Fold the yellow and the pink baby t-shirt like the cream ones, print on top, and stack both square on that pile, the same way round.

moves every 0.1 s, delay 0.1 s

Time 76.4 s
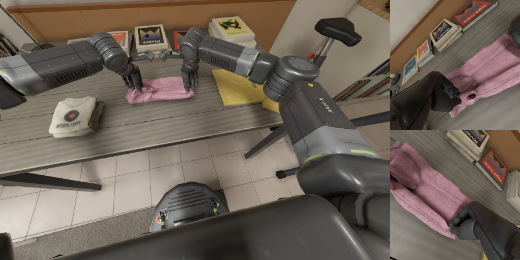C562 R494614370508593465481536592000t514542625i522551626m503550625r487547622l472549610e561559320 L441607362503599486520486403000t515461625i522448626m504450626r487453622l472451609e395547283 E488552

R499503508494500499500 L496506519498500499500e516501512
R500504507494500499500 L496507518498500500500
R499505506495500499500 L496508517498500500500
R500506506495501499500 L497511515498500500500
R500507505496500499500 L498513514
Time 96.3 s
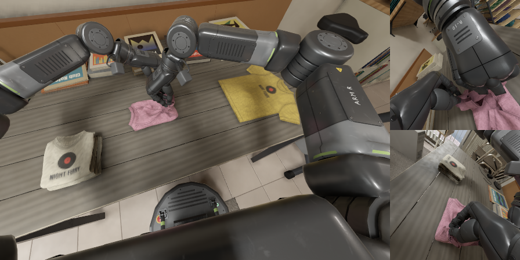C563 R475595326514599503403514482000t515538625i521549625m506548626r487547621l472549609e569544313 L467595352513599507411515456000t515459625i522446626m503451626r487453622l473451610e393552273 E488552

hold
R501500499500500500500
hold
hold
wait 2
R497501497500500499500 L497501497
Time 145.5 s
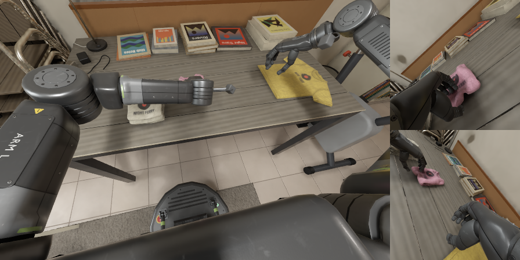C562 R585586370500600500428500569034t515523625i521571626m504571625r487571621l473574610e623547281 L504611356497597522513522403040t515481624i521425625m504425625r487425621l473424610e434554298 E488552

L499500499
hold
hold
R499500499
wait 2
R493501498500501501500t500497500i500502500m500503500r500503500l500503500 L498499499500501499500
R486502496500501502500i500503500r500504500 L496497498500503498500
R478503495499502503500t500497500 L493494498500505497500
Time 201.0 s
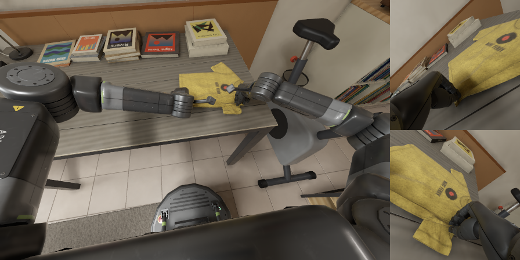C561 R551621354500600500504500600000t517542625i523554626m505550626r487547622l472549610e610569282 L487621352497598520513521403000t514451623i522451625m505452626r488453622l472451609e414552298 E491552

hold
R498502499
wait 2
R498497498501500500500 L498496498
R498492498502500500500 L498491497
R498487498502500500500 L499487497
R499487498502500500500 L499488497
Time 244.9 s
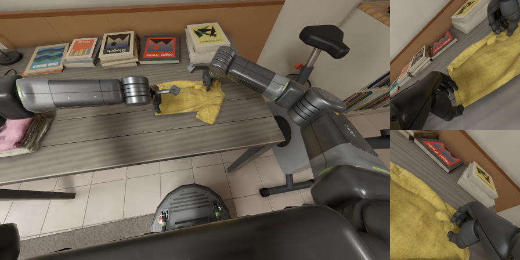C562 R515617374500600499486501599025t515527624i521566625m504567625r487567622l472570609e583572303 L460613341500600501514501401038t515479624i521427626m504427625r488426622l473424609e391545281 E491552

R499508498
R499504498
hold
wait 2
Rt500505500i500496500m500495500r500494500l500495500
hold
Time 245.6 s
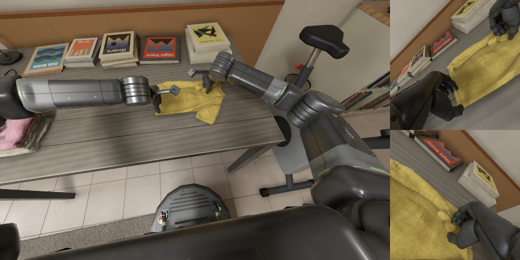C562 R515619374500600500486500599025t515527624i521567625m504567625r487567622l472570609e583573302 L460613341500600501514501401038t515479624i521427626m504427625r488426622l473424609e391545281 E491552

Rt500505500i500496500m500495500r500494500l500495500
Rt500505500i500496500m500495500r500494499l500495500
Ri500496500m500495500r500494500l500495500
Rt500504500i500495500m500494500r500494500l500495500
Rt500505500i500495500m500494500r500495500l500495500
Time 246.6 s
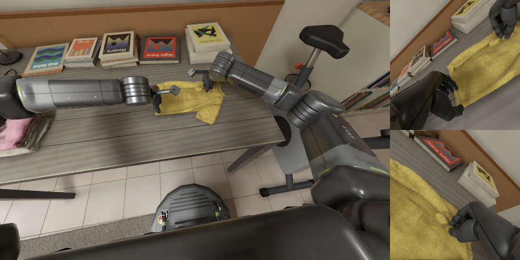C562 R515619375500600500486500599000t515538625i522554626m503551626r487548622l472553609e583573303 L460613341500600501514501401038t515479624i521427626m504427625r488426622l473424609e391545281 E491552

Rt500507499i499495499m501497499
Rt501518493i498490496m501494497l500498500
Rt503531486i498483493m502490495
Rt505540478i498477489m502487493
hold
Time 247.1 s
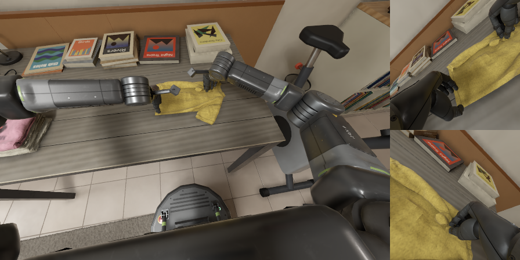C562 R515619375500600500486500599000t516541625i525551626m505550627r487547622l472549609e583573303 L460613341500600501514501401038t515479624i521427626m504427625r488426622l473424609e391545281 E491552

Ri494480491
Ri497479489
Ri498478489
hold
hold
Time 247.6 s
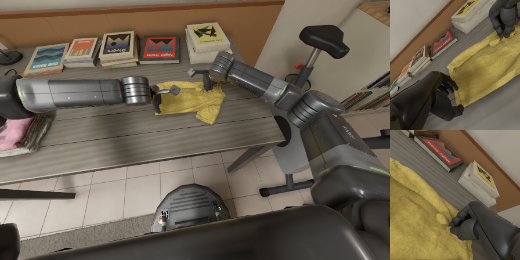C562 R515619374500600500486500599000t514542625i521552626m502549626r487547622l472549609e583573303 L460613341500600501514501401038t515479624i521427626m504427625r488426622l473424609e391545281 E491552

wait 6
R499499499498500500500
R499497499496500500500
R499494498494500499500
R499492498492500498500
R499491497491500498500
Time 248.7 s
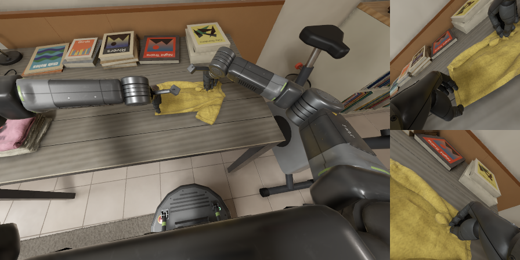C562 R516617374501600492486508599000t514542625i521552626m502549626r487547622l472549609e581571304 L460613341500600501514501401038t515479624i521427626m504427625r488426622l473424609e391545281 E491552

R498491497489500499500e488490508
R499492496489500498500
R500493497489500498500
R500495496490500498500
R500496495491500499500
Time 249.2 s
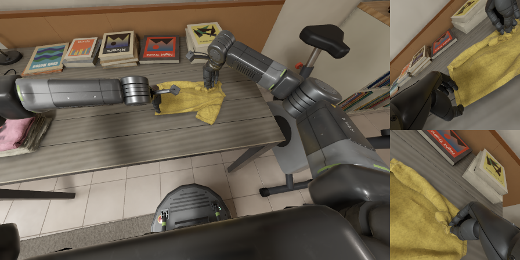C562 R516613373504597474487526596000t514542625i521552626m502549626r487547622l472549609e576566307 L461613341500600501514501401038t515479624i521427626m504427625r488426622l473424609e391545281 E491552

R499497495493500499500
R499498496494499499500
hold
hold
hold
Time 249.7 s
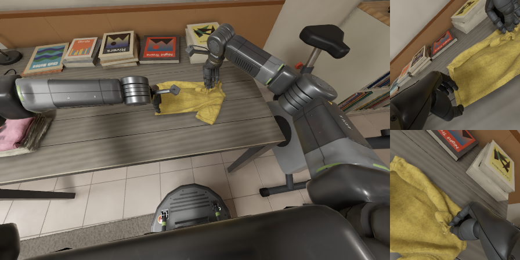C562 R516612371505594466486534593000t514542625i521553626m502549626r487547622l472549609e573564308 L461613341500600501514501401038t515479624i521427626m504427625r488426622l473424609e391545281 E491552

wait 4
R500500496499500500500
R500500494497500499500
R501501492496500499500
R501502491495500499500
R502503490494500499500
R502504489494500499500
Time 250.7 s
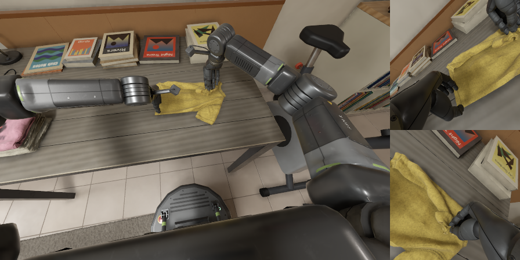C562 R517613369506592461487540591000t514542625i521553626m502549626r487547622l472549609e573565308 L461613341500600501514501401038t515479624i521427626m504427625r488426622l473424609e391545281 E491552

R502505490495500499500
R502506491496500499500
R501505492
R500504494498500500500
R500501496
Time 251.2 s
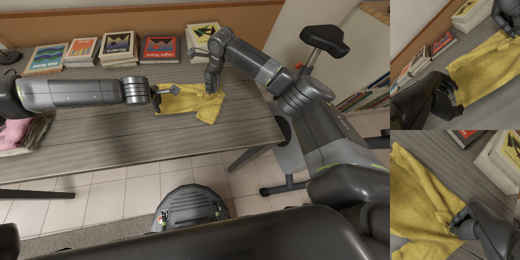C562 R518615365507589454487546588000t514543624i521553626m502549626r487547622l472549609e573566308 L461613341500600501514501401038t515479624i521427626m504427625r488426622l473424609e391545281 E491552

hold
R499500498
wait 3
R499500499501500500500
R499500501503500500500
R498500503504500500500
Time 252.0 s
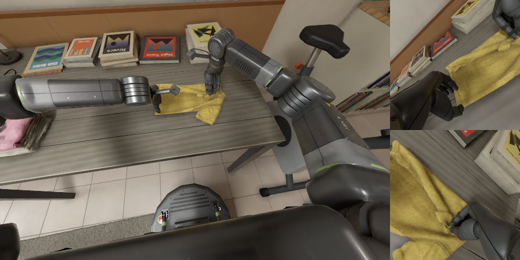C562 R518616365507589454487546588000t514543624i521553626m502549626r487547622l472549609e573566308 L461613341500600501514501401038t515479624i521427626m504427625r488426622l473424609e391545281 E491552

R498500504505500501500
R497500506506500501500
R497500507507500501500
R497501507506500501500
R498501507507500501500
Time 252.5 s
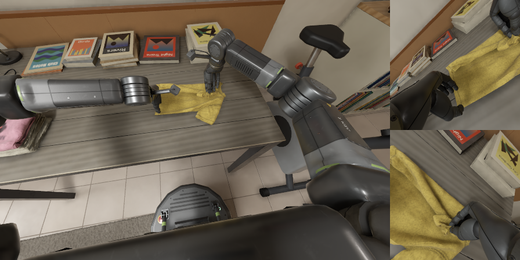C562 R517616369505593463486537592000t514542625i521553626m502549626r487547622l472549609e574567308 L461613341500600501514501401038t515479624i521427626m504427625r488426622l473424609e391545281 E491552

R498501507506500501500
R498501507506500501500
R497501507506500501500
R497501506505500500500
R498501504504500500500
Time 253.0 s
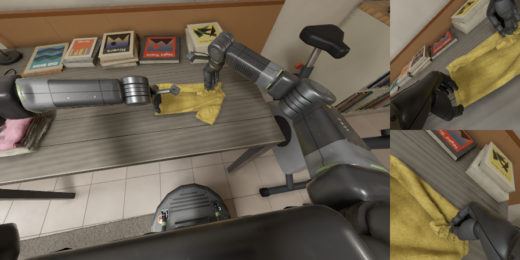C562 R516617374504596473486527595000t514542625i521553626m502549626r487547622l472549609e574568307 L461613341500600501514501401038t515479624i521427626m504427625r488426622l473424609e391545281 E491552

R498501502503500500500
hold
R499500499
hold
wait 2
R499497499
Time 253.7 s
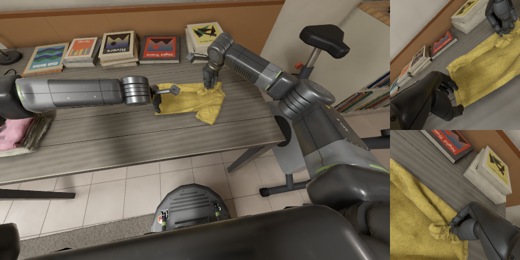C562 R516617375504597476486524596000t514542625i521553626m502549626r487547622l472549609e574568307 L461613341500600501514501401038t515479624i521427626m504427625r488426622l473424609e391545281 E491552

R498494500
R498490502
R498488504e492493504
R498487507e491491504
R497487508
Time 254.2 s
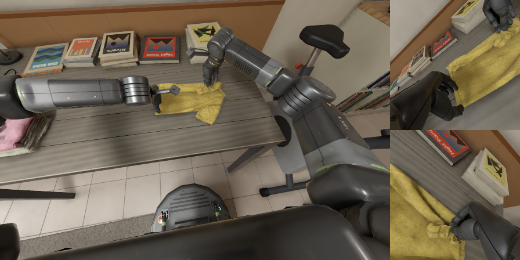C562 R516612378504597476486524596000t514542625i521553626m502549626r487547622l472549609e573565308 L461613341500600501514501401038t515479624i521427626m504427625r488426622l473424609e391545281 E491552

R497488509
R497488510501500500500
R498489512502500500500
R497490512503500500500
R497493513503500500500
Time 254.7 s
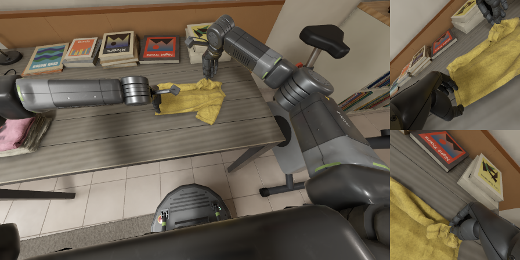C562 R515607384504597478486522596000t514542625i521553626m502549626r487547622l472549609e568561310 L461613341500600501514501401038t515479624i521427626m504427625r488426622l473424609e391545281 E491552

R496496513503500501500
R497500512503500501500
R498501510
R498502507502500500500
R498502505502500500500
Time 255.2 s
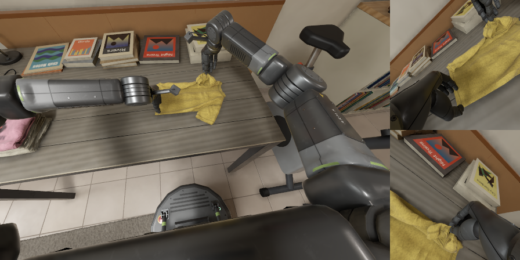C562 R514606391503598482486519597000t514542625i521553626m502549626r487547622l472549609e563560311 L461613341500600501514501401038t515479624i521427626m504427625r488426622l473424609e391545281 E491552

hold
hold
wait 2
R499498498
R498496499501500500500
R498493499
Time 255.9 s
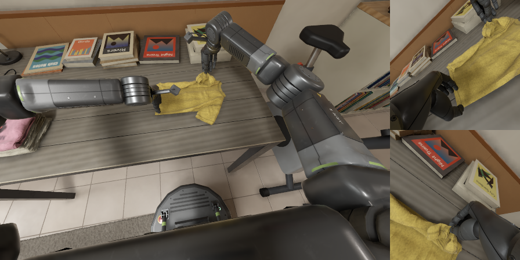C562 R514607393503598483486517597000t514542625i521553626m502549626r487547622l472549609e562560312 L461613341500600501514501401038t515479624i521427626m504427625r488426622l473424609e391545281 E491552

R498492499501500500500
R498490500
R498489500501500500500
R498489500
R498490500501500500500
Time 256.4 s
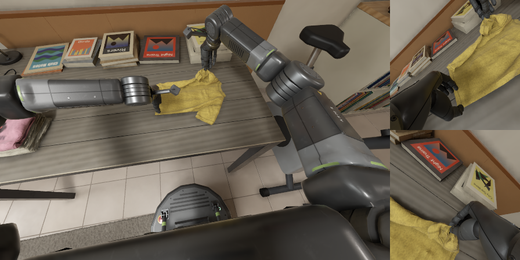C562 R513602394502599484486516598000t514542625i521553626m502549626r487547622l472549609e561557312 L461613341500600501514501401038t515479624i521427626m504427625r488426622l473424609e391545281 E491552

R498490500501500500500
R498491500
R498493499501500500500
R498495498
R499497497
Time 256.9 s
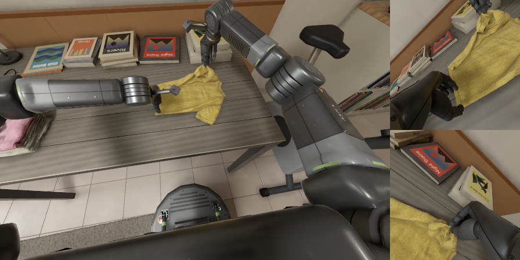C562 R512598395502599486486515598000t514542625i521553626m502549626r487547622l472549609e560556312 L461613341500600501514501401038t515479624i521427626m504427625r488426622l473424609e391545281 E491552

hold
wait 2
R500500495499500500500
R501501492498500500500
R501501488496500500500
R501502485494500499500
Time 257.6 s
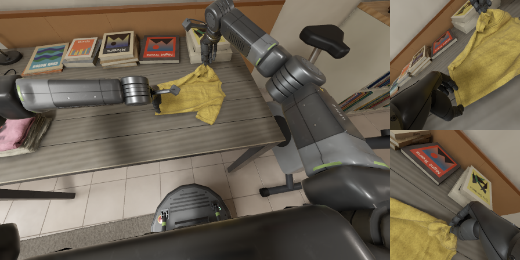C562 R513598394502599484486516598000t514542625i521553626m502549626r487547622l472549609e561556312 L461613341500600501514501401038t515479624i521427626m504427625r488426622l473424609e391545281 E491552

R501503482493500499500
R502505481492500499500
R502506482492500499500
R502506482492500499500
R502506482492500498500
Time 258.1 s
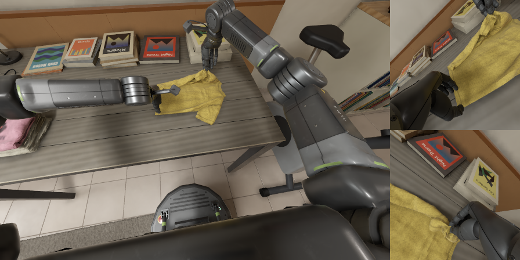C562 R514600386504596472486529595000t514542625i521553626m502549626r487547622l472549609e562557312 L461613341500600501514501401038t515479624i521427626m504427625r488426622l473424609e391545281 E491552

R503507483492500498500
R502509483492500499500
R502510483492500499500
R502511484493500499500e496503500
R502511484494500499500
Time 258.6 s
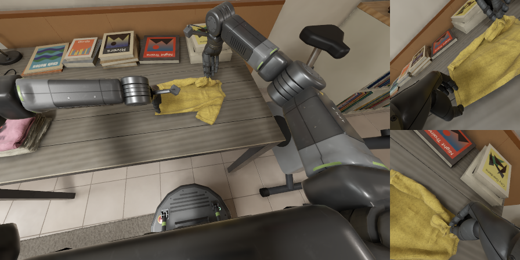C562 R515604379506592460487540591000t514542625i521553626m502549626r487547622l472549609e562559312 L461613341500600501514501401038t515479624i521427626m504427625r488426622l473424609e391545281 E491552

R502512485496500499500
R502514485
R502515489499500500500
R501515492
R499514496502500500500
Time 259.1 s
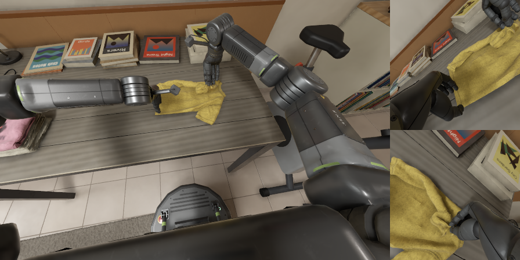C562 R517611373506589454488546588000t514543624i521553626m502549626r487547622l472549609e566562310 L461613341500600501514501401038t515479624i521427626m504427625r488426622l473424609e391545281 E491552

R499513499506500500500
R499511500507500501500
R499507501507500501500
hold
R499501499
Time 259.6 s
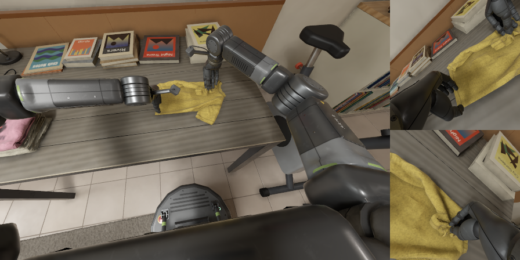C562 R516617374506592462487538592000t514542625i521553626m502549626r487547622l472549609e569566309 L461613341500600501514501401038t515479624i521427626m504427625r488426622l473424609e391545281 E491552

hold
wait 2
R499500496501500501500t505532483i498481491m503491494r500503500l499502501
R500501495502500501500t503511494i499497497m502504498r499511501l498510501
R500501495504500500500t502486500i500514500m502520500r499519501l499522501
R500501494505500500500t501476501i499519500m501519500r500521500l500522500
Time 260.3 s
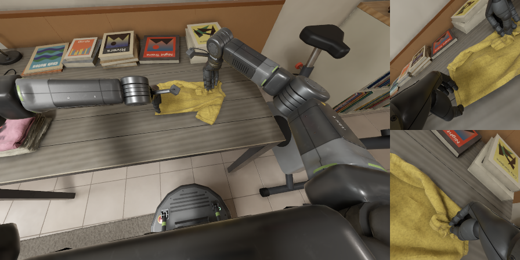C562 R517617373505593464487536592000t514544623i522555626m503553626r487553622l471555610e571567308 L461613341500600501514501401038t515479624i521427626m504427625r488426622l473424609e391545281 E491552

R500500494506500501500t501472501i499519499m501515499r501514499l502516499
R500500493507500501500t500485500i500512499m501510499r501509499
R499499493507500501500t500496500i500504500r500506500l501504499
R499499493507500501500t500501500r500504500
R500497494507500501500
